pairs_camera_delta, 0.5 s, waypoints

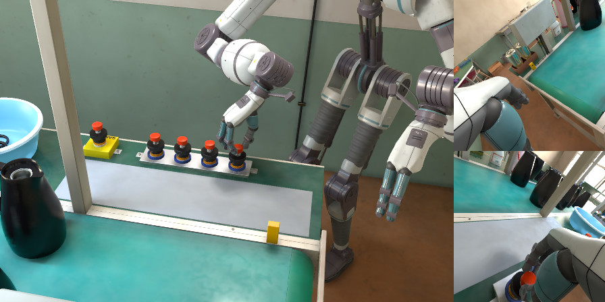R 36 -17 1539, -2 81 59, -91 23 -34, 22, tips 22 37 153, 34 78 154, 9 80 154. L 374 93 1139, -2 80 60, 51 -50 70, 119, tips 21 14 152, 30 -130 154, 6 -130 154. Base. Camera 992, 3 -80 -59

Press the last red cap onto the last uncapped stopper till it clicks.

R: position x=+0 y=+8 z=+8 rotation rx=+0.2 ry=+0.0 rz=+0.0 grip=-16 thumb thumb_x=+2 thumb_y=+23 thumb_z=-7 index index_x=-1 index_y=-9 index_z=-2 middle middle_x=-1 middle_y=-11 middle_z=-4 | L: position x=+0 y=+0 z=+0 middle middle_x=+0 middle_y=+0 middle_z=+0 | base forward=+0 left=+0 turn_left=+0.0
